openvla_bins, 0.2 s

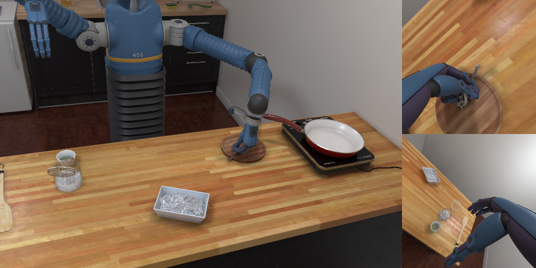R -551 -311 1309, -8 82 57, 33 56 -76, 116, tips 15 -27 139, 23 111 142, 6 111 142, -11 112 137. L 153 52 1625, -39 38 84, -19 -92 33, 0, tips 17 -38 143, 25 -47 143, 5 -39 138, -9 -32 66. Camera 1893, 8 -82 -57

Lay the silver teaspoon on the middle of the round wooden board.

128 128 128 128 128 128 255 128 128 128 128 128 128 128 128 128 128 128 128 128 128 128 128 128 128 0 128 128 128 128 128 128 128 128 128 128 128 129
